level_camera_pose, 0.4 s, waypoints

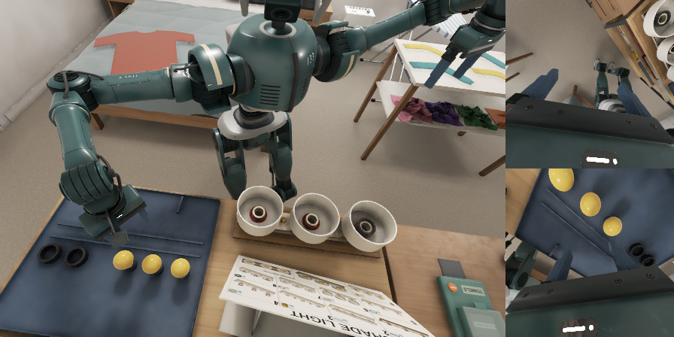R -257 571 220, 0 100 1, -68 0 -73, 68. L 531 335 562, 0 100 0, -89 0 -46, 110. Base. Camera 736, 5 81 58, 100 -7 0
R436643305500600501432500427068 L633584390500600500411500454110 B500500500

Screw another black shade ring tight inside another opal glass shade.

R398644299501600500462501408068
